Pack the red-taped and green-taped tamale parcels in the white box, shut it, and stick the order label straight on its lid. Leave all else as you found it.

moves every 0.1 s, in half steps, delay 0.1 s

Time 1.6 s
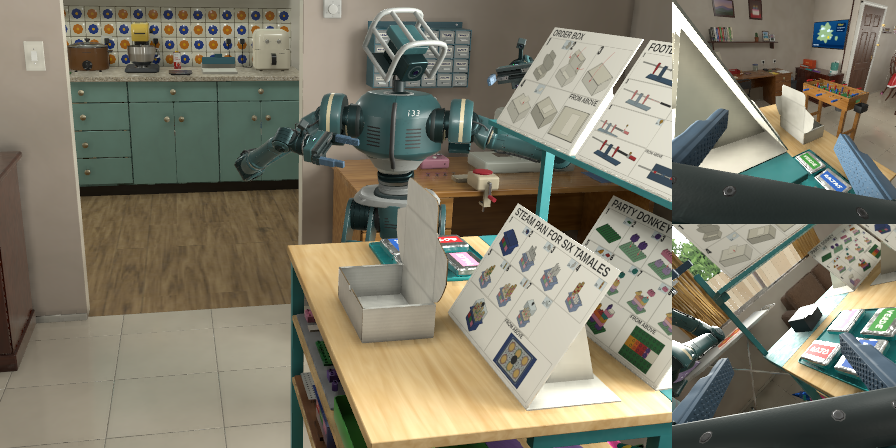C518 R513622793593509463463536414110e430653871 L627568805462508408410521539110e680630838

hold
L504486514
L510466533
L514448556
L515438574
L513446574
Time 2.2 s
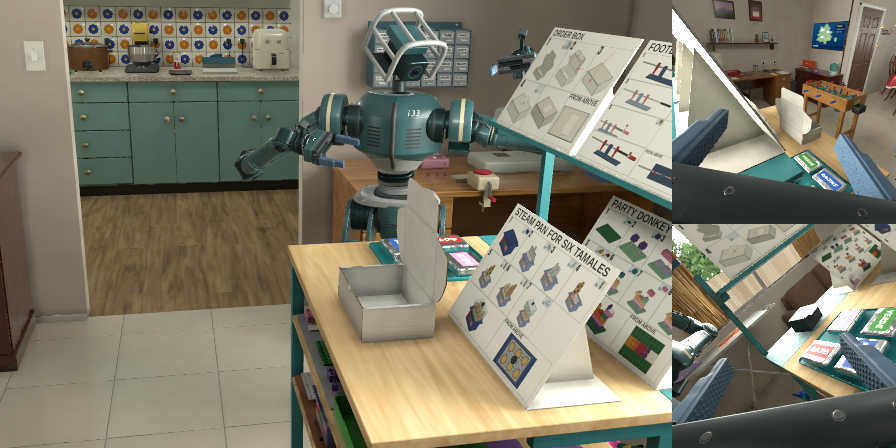C518 R513622793593509464463536414110e430653871 L629560814462508408410521539110e682622842

L506462559
L504480535
L501492513
hold
hold
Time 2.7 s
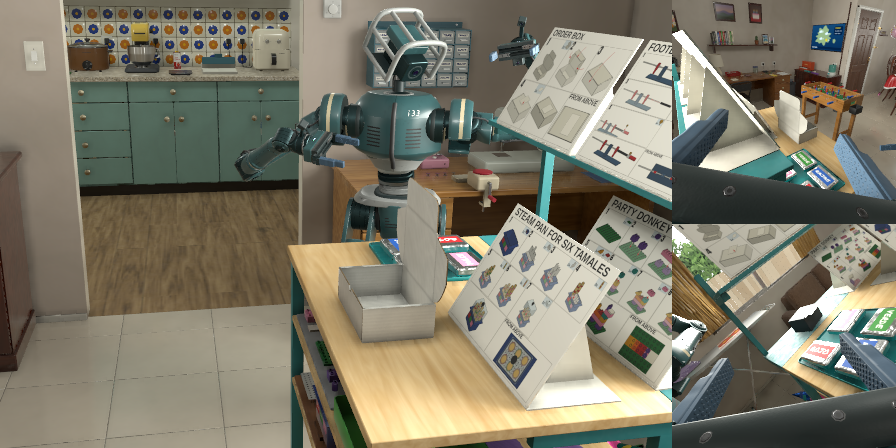C518 R513622793593509464463536414110e430653871 L630553825462508408410521539110e684611850

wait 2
B501498504
B505492515
B511485530
B517478544
B521474554
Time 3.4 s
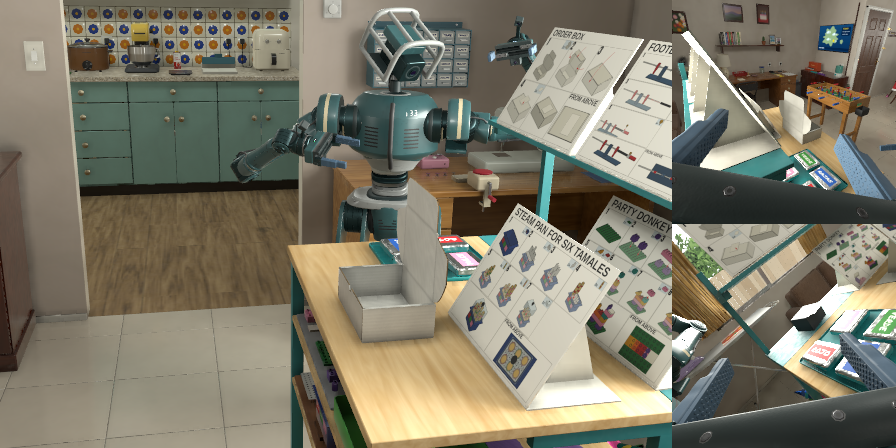C518 R514622789595509469468536412110e427653864 L629553828467508406408521533110e683611854

B524470561
B525469564
B524469564
B523471560
B520474552
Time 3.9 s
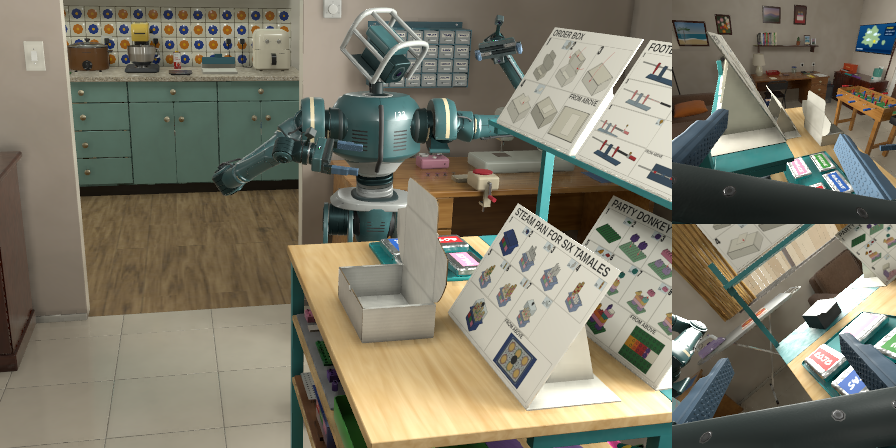C518 R520622772599509492489536407110e418653826 L623553835490508401403521512110e670611873

B516480542
B510487528
B504494513
hold
hold
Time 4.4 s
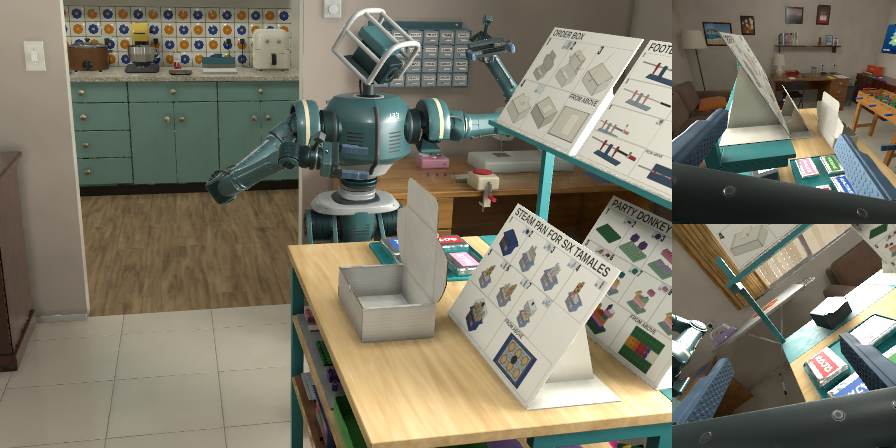C518 R524622764600509503499536407110e417653802 L620553839501508400402521501110e660611883

hold
hold
hold
hold
R517518481503506510500
R535538457508516521500
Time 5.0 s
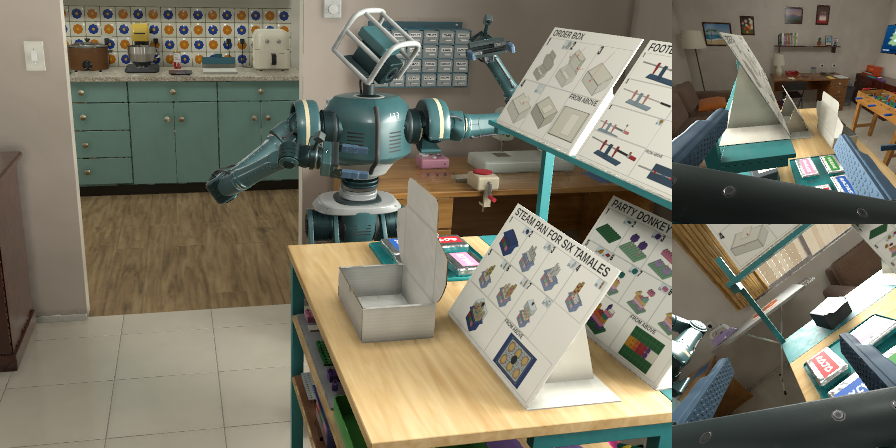C518 R525622764600510502498536407110e417653803 L620553839501508400402521501110e660611883

R554558434512526532500
R564574419515534542500e549472425
R568582414516542551500e574476416
R566580418515548554500
R562576424515554554500
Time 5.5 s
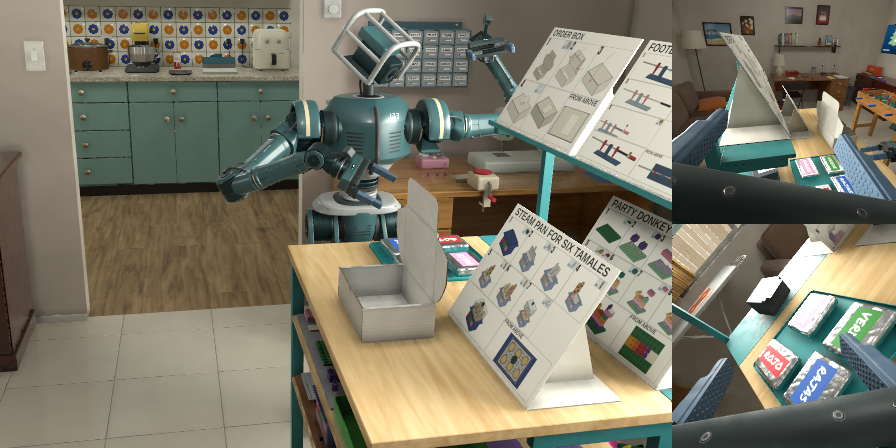C518 R540640745587545478459539418110e428647787 L620553839501508400402521501110e660611883

R557576435515556554500
R550574448512556553500
R544570460511556551500
R539564472511554547500
R537558483512550541500
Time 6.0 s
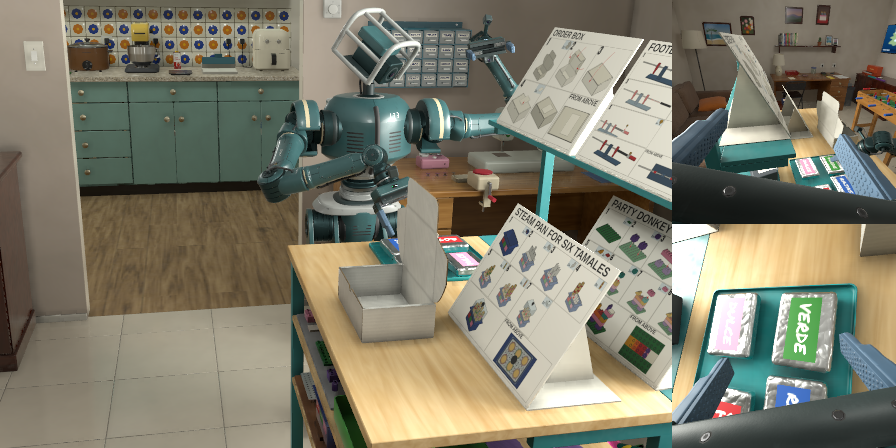C518 R554660730539580455412518455110e460641770 L620553839501508400402521501110e660611883

R528544493509540532500
R518530499506526522500
R507516500503514512500
hold
hold
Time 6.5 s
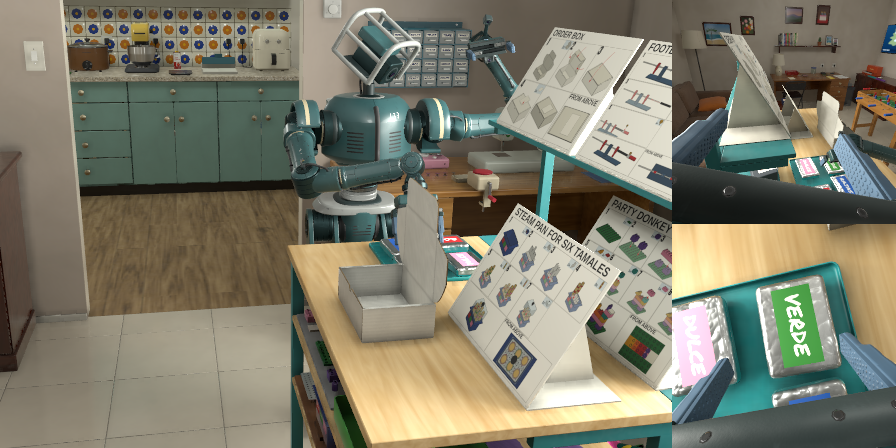C518 R560669728509588454402500480110e483637768 L620553839501508400402521501110e660611883

hold
R492504482
R483510463500502500500
R484524453
R490536455500502500500
R497542467500502500500
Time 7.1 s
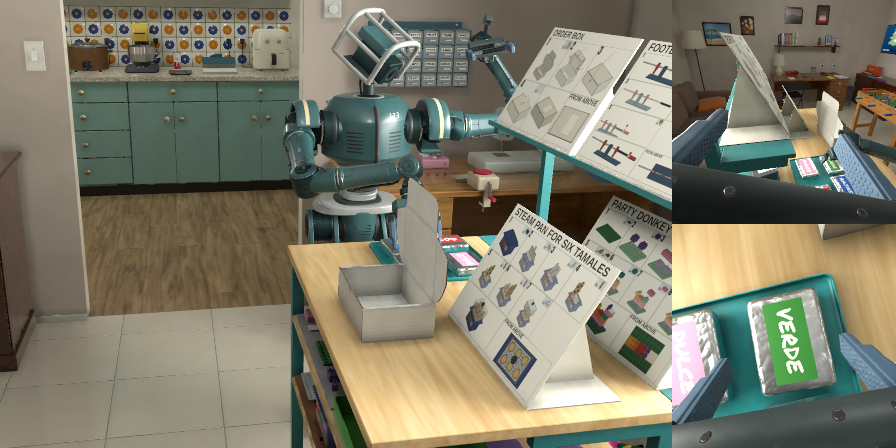C518 R557671722508588454402500481110e482637768 L620553839501508400402521501110e660611883

R501538478
R504532486
R502526492
R501516495
hold
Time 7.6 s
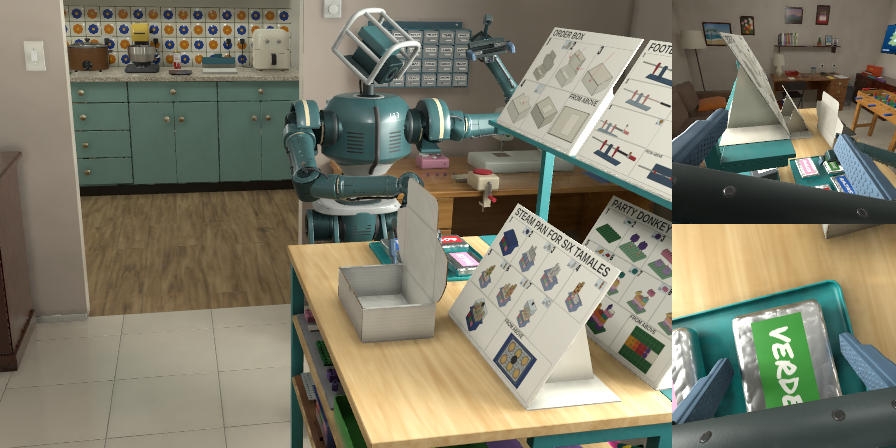C518 R557681716508588454402500482110e483640769 L620553839501508400402521501110e660611883

hold
hold
R500500500500500500497
hold
hold
R501500502500500500497
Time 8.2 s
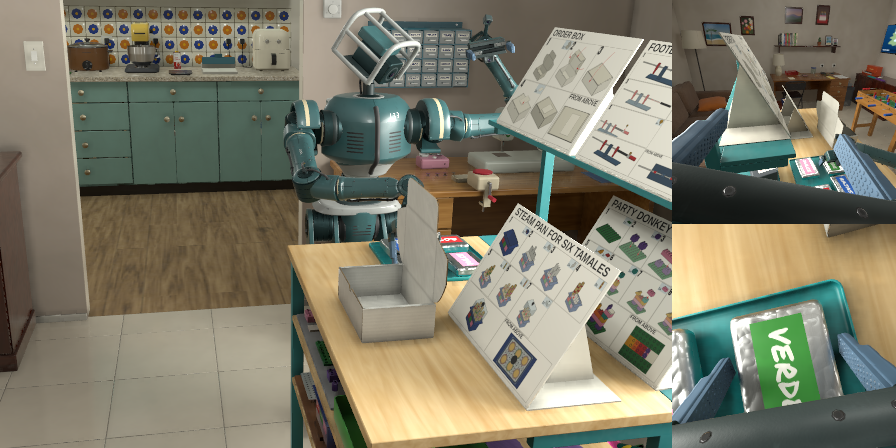C518 R557681716508588454402500482107e484640769 L620553839501508400402521501110e660611883

hold
R500500500500500500497
hold
R500500500500500500497
hold
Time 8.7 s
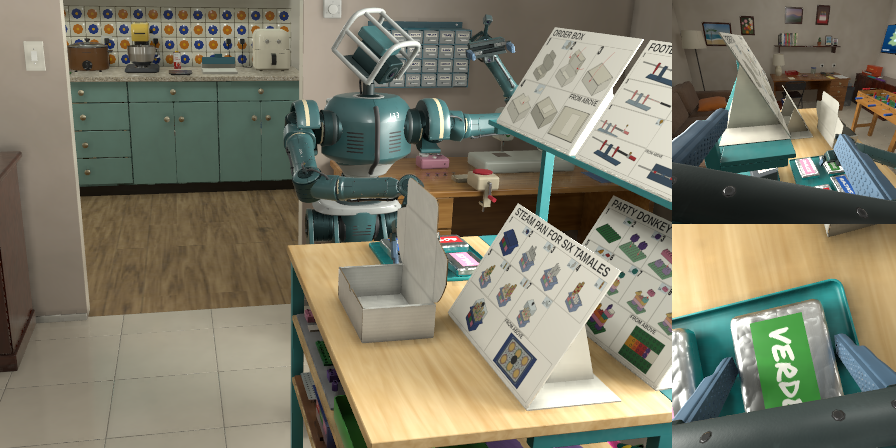C518 R557681716508588454402500482098e484640769 L620553839501508400402521501110e660611883

R500500500500500500497
hold
R500500500500500500497
hold
R500500500500500500497
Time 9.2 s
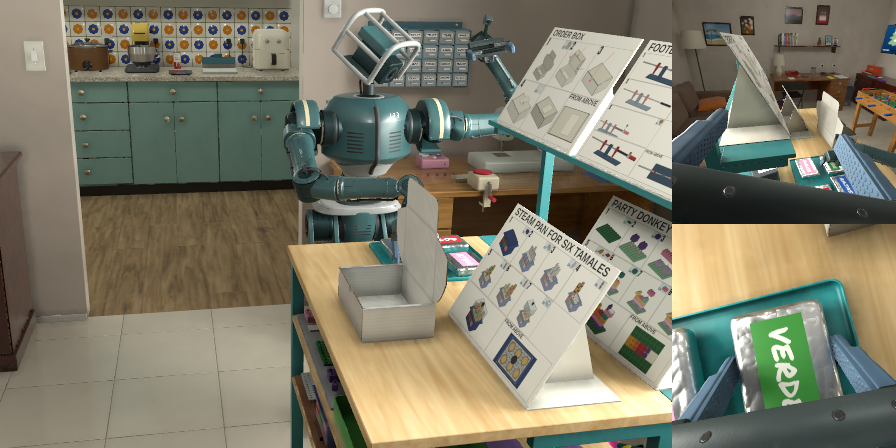C518 R557681716508588454402500482093e484640769 L620553839501508400402521501110e660611883

R500492500
R500480500
R500458500499500498497
R500438500
R491424512500494500500
R478416534500484500500
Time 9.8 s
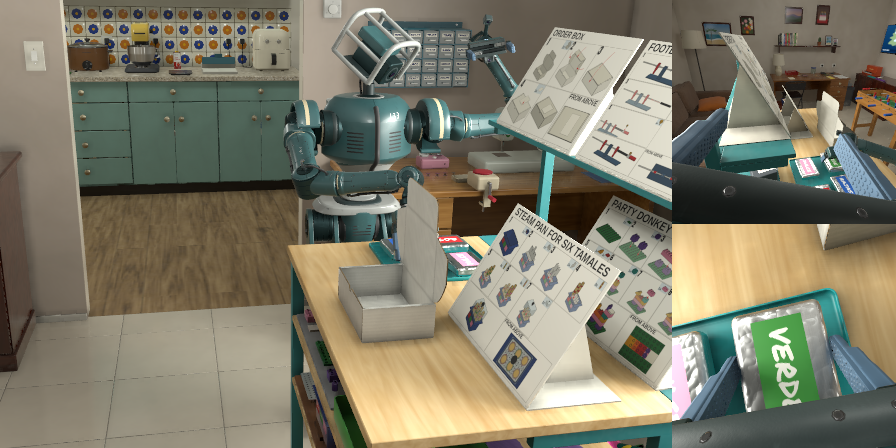C518 R557674716509588454402500482091e483637768 L620553839501508400402521501110e660611883

R468418549500478500500
R466424552500476500500
R471438545501480502500
R478454534503484501500
R487472521503490501500
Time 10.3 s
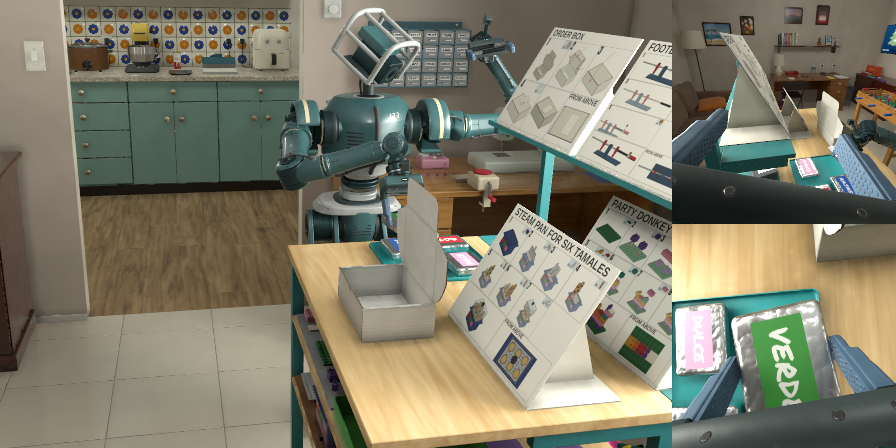C518 R550653727516588455406500465091e472631766 L620553839501508400402521501110e660611883

R493488508
hold
hold
hold
B500498500
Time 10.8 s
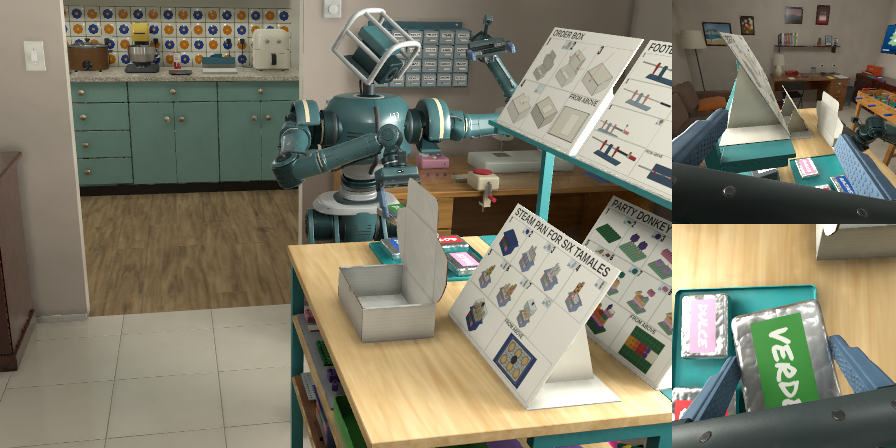C518 R548650730518589457408500461091e470629765 L620553839501508400402521501110e660611883

B499495500
B499492500
B499490500
B499487500
B499485500
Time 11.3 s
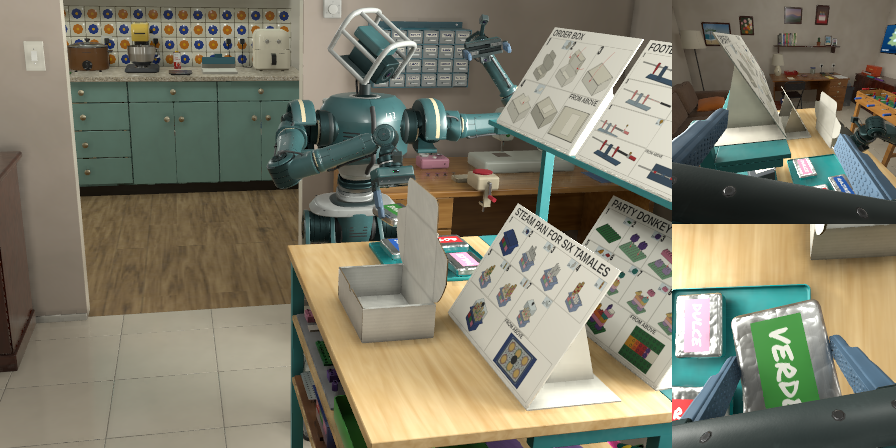C518 R544650729518589457408500461091e467629765 L616553838501508400402521501110e657611882

B499482500
B498480500
B498478500
B498476500
B498473500
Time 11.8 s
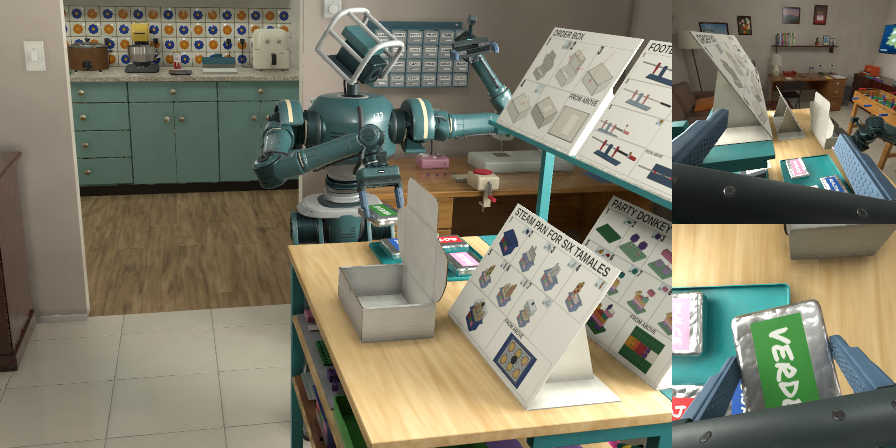C518 R534650728518589457408500461091e457629764 L606553837501508400402521501110e647611881

B498471500
B497470500
B497469500
B497467500
B497465500
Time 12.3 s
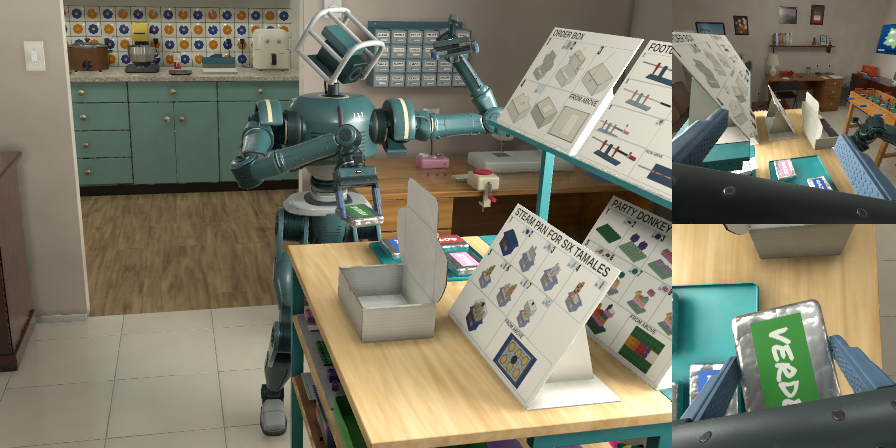C518 R518650726518589457408500461091e441629762 L590553835501508400402521501110e632611879

B497464500
B497463500
B497462500
B497460500
B497460500
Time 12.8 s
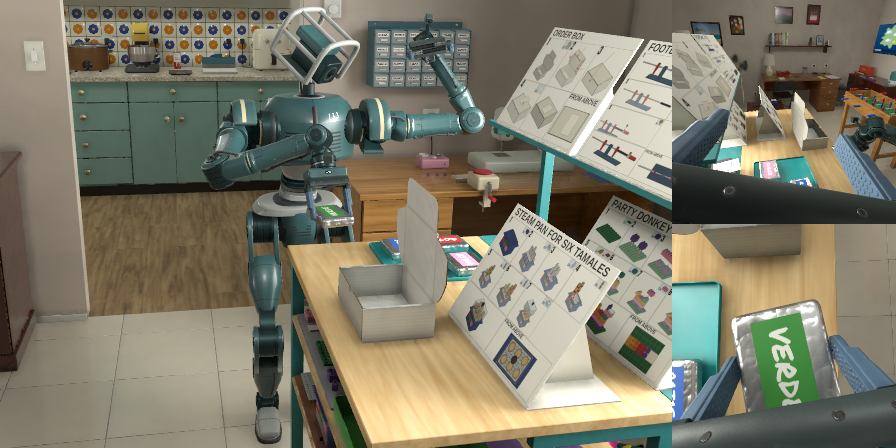C518 R498650723518589457408500461091e422629759 L570553832501508400402521501110e612611876

B496460500
B496460500
B497459500
B497459500
B497459500
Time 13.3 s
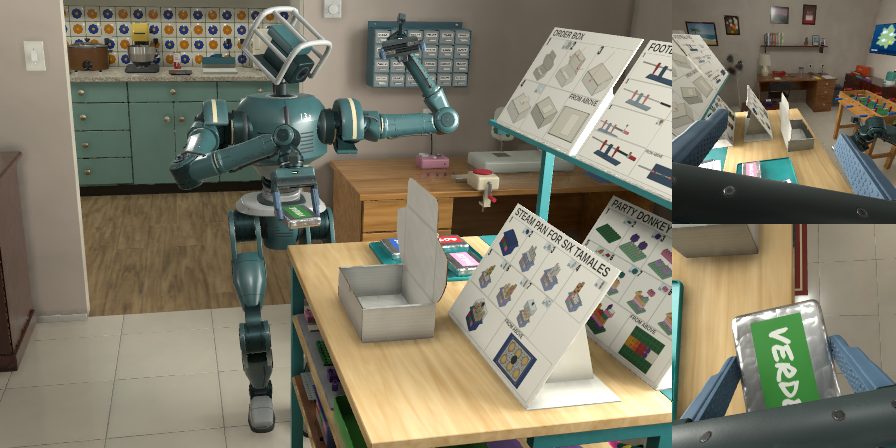C518 R477650720518589457408500461091e401629756 L548553829501508400402521501110e591611873

B496460500
B496461500
B497461500
B497462500
B497463500
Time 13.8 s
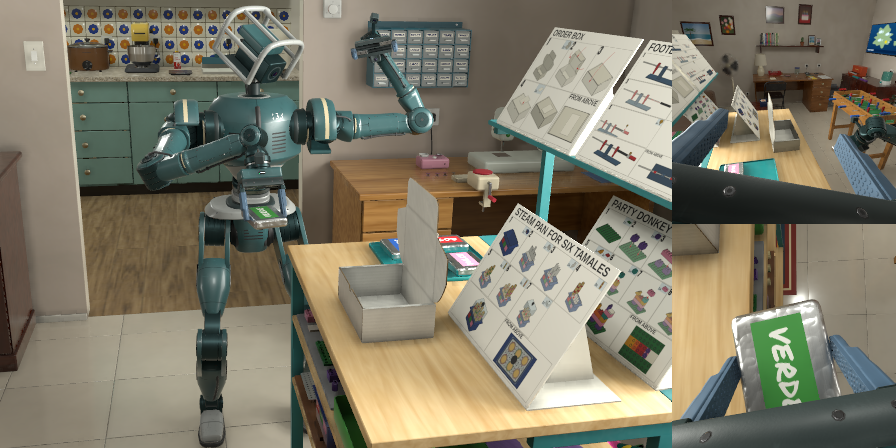C518 R455650717518589457408500461091e379629753 L527553826501508400402521501110e569611871

B497464500
B497466500
B497468500
B498469500
B498470500
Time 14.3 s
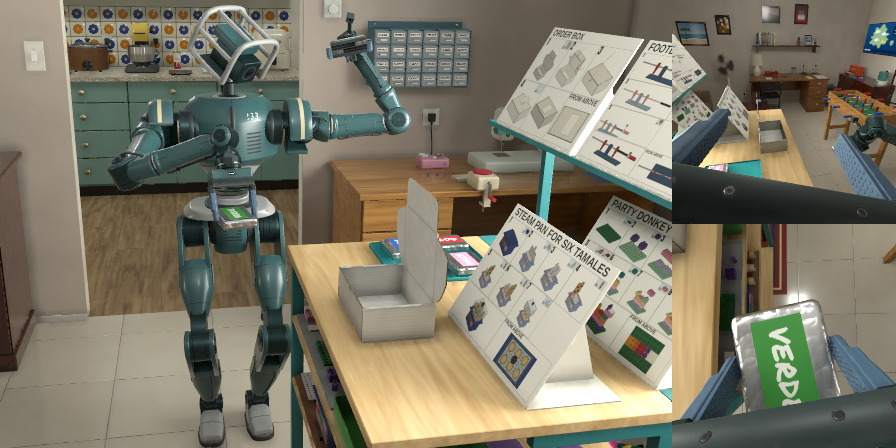C518 R437650715518589457408500461091e360629751 L508553824501508400402521501110e551611868

B498472500
B497474500
B498477500
B498479500
B499481500
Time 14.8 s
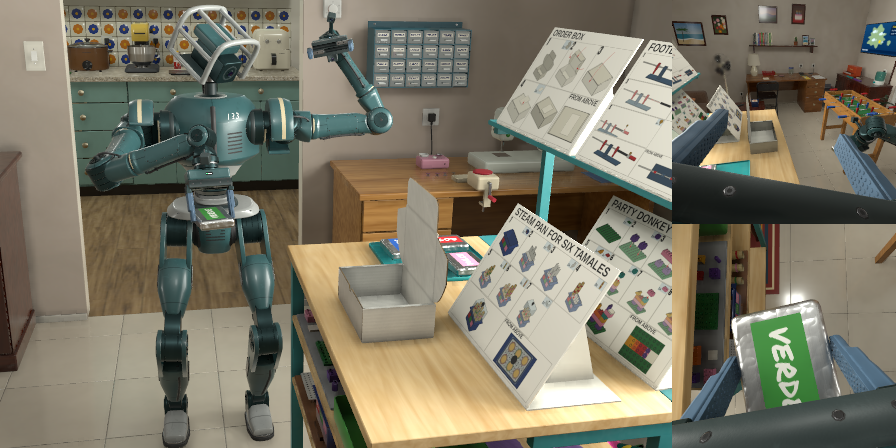C518 R423650713518589457408500461091e346629749 L494553822501508400402521501110e536611866

B499483500
B499486500
B499489500
B499492500
B499494500
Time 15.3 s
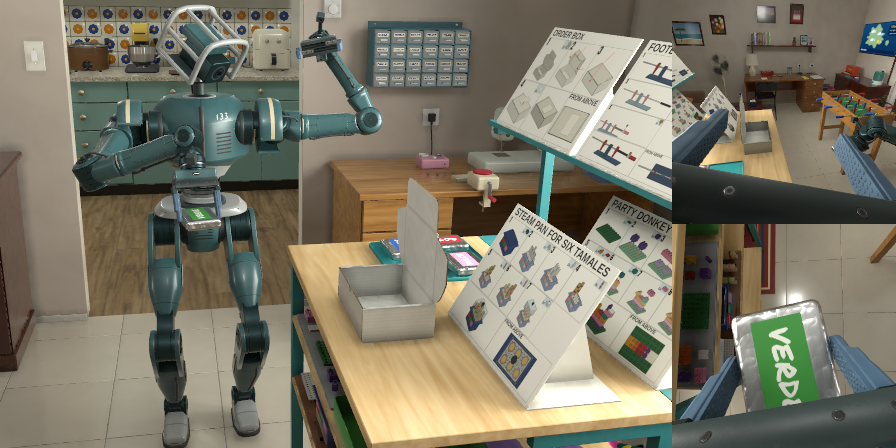C518 R415650712518589457408500461091e337629747 L487553821501508400402521501110e528611865

B499496500
hold
hold
hold
hold
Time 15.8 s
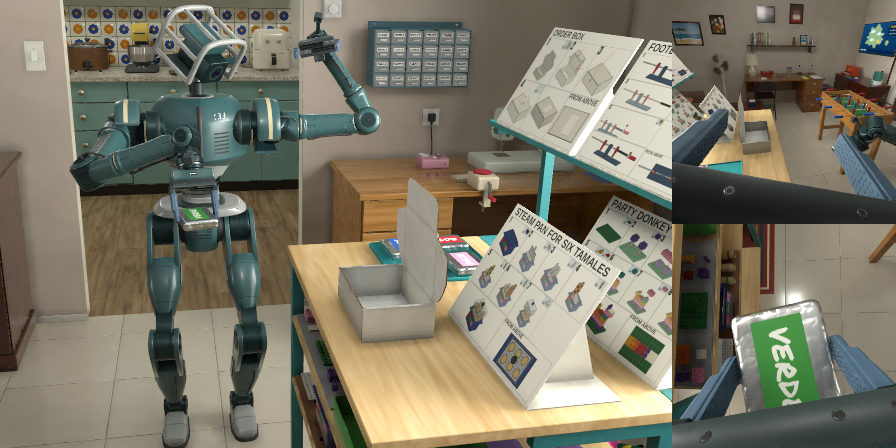C518 R414650712518589457408500461091e336629747 L486553821501508400402521501110e526611865

hold
B501500501
B503497505
B507494511
B512489518
B517486525
B522482532
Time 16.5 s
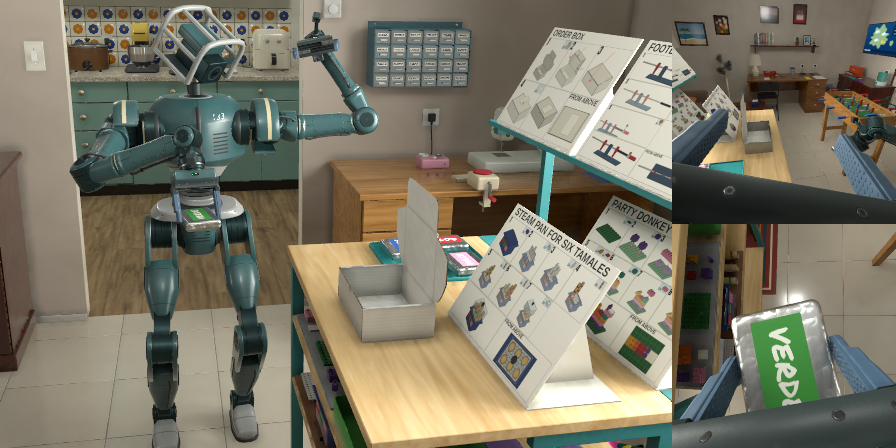C518 R416650709519588458409500458091e337629743 L485553821504508400402521498110e524611866

B526479538
B530476543
B534473549
B537471553
B540469557
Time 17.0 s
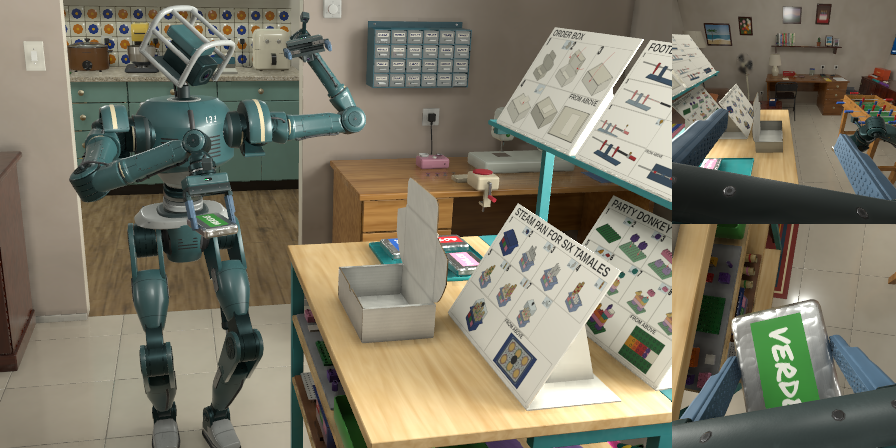C518 R429650697525589461416500445091e345629719 L480553818519508402404521483110e512611868

B543467561
B545466563
B546465566
B547464567
B546464567
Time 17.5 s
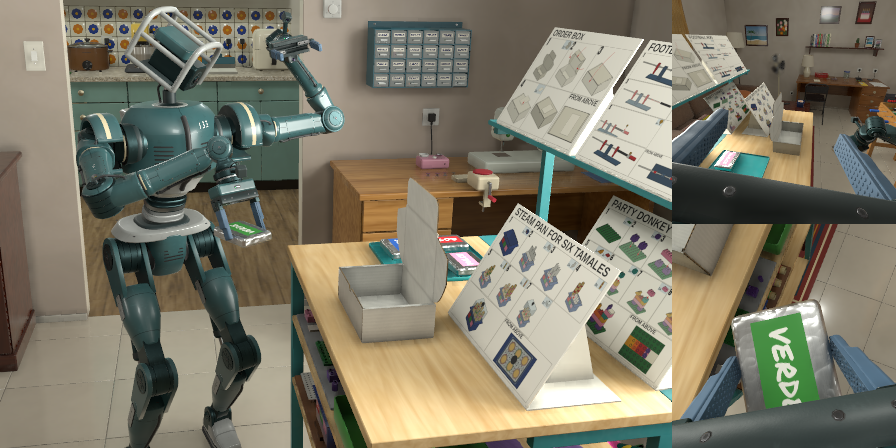C518 R452650683534589468431500428091e366629684 L474553811540508409410521462110e493611868

B547464567
B546465565
B545466563
B542467561
B540469558
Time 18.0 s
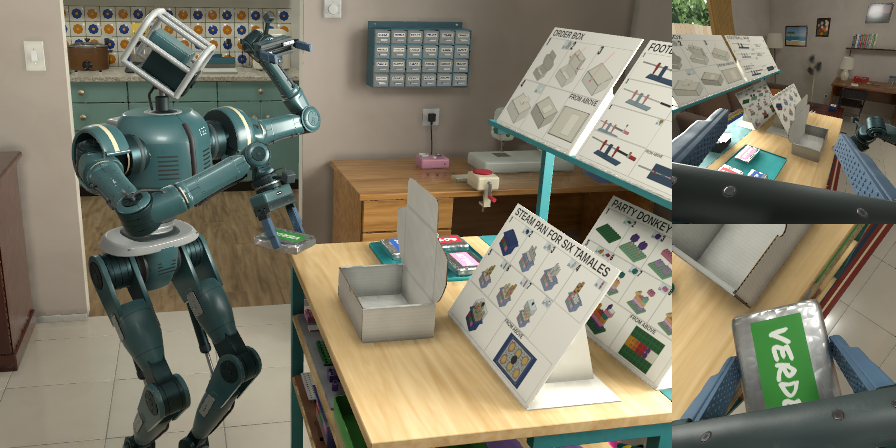C518 R479650673540589477451500413091e395629654 L469553803562508422422521441110e474611863

B538471554
B535473550
B530475545
B526478539
B522482532
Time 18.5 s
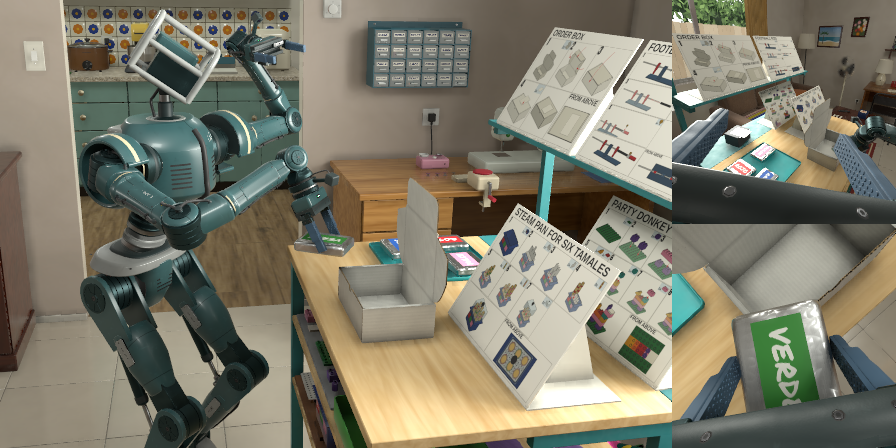C518 R502650671544589486469500405091e424629635 L467553796576508435435521427110e460611856

B518486526
B513490519
B508493512
hold
hold
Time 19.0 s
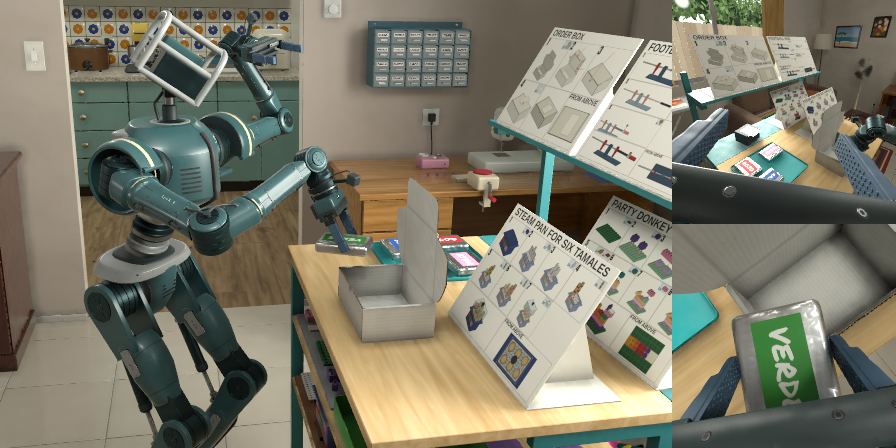C518 R512650671545589489477500403091e437629629 L466553793581508442442521421110e454611852

hold
hold
hold
R517504481500490500500
R535510461500480500500
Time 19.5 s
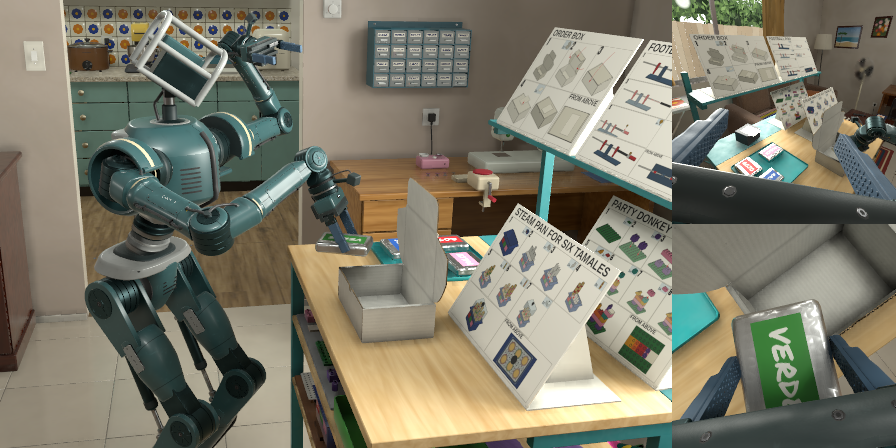C518 R512650671545589489478500403091e437629629 L466553793581508442442521421110e454611852

R551516440500470500500
R561520430502462499500
R562520427502460499500
R557518435501464497500
R546512448499472498500
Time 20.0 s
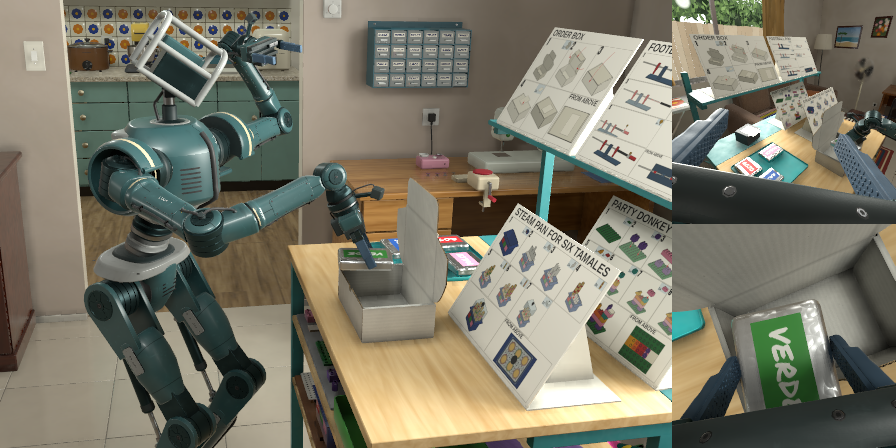C518 R526654656546589503506500400091e435629626 L466553793581508442442521421110e454611852

R530506464499482498500
R516502484499490498500
R506500494
R500498500500500500500
hold
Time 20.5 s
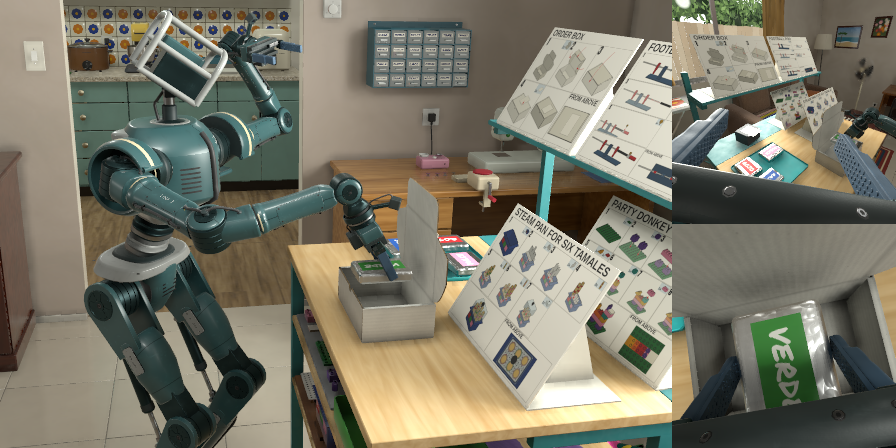C518 R533657648546588510521500402091e437628627 L466553793581508442442521421110e454611852

hold
hold
R512522505
R521546509499502498500
R517564509
R508568502
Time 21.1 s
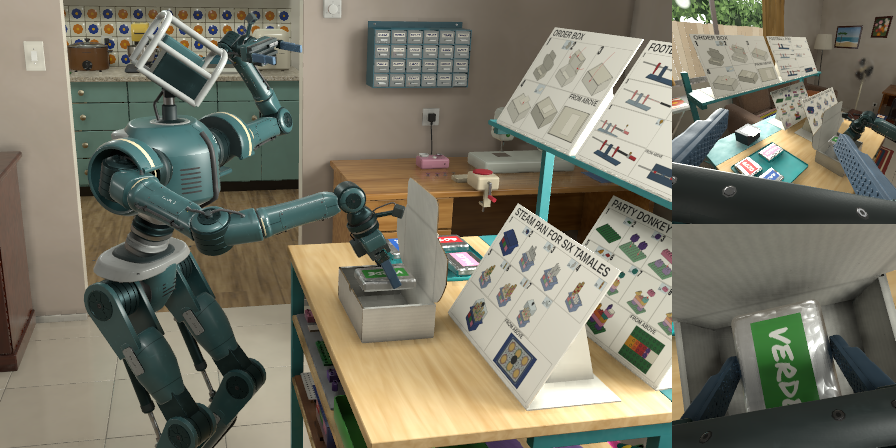C518 R536663649547588509520499402091e438629629 L466553793581508442442521421110e454611852

R503570501
R500566500
R498548501
R498530501
R500512500
